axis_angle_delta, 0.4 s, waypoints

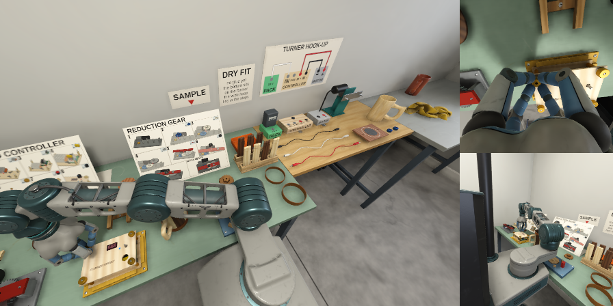R 344 514 85, 0 0 -100, -79 -61 0, 14, tips 0 -16 157, 17 0 157, 0 17 157, -17 0 157. Base. Camera 15 134 698, 65 -26 -71, -37 -93 0

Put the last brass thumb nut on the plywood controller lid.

position: 0.0 0.0 -0.3; rotation: 0.00 0.00 -1.00 16.5; gripper: 0.0; thumb: 0.0 0.7 -0.3; index: -1.2 0.0 -0.5; middle: 0.0 -1.2 -0.5; ring: 1.1 0.0 -0.5
base: 0.0 0.0 0.0
